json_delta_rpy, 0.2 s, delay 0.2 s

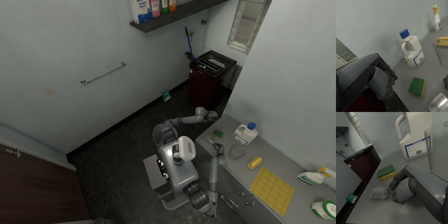R 502 92 42, -10 84 -53, 99 9 -5, 0, tips 17 37 123, 23 45 120, 6 57 124, -14 42 56. L 550 242 243, 22 -15 -96, -96 12 -24, 0, tips 23 -44 81, 23 -47 124, 6 -43 75, -13 -40 67. Base. Camera -51 -230 1301, 19 58 -79, 91 -40 -8

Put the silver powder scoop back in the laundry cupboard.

{"right": {"position": {"x": 0.4, "y": -1.2, "z": -6.6}, "thumb": {"thumb_x": -2.3, "thumb_y": -13.7, "thumb_z": 7.3}, "index": {"index_x": 0.0, "index_y": 7.6, "index_z": 3.0}, "middle": {"middle_x": 0.0, "middle_y": 8.1, "middle_z": 5.2}}}
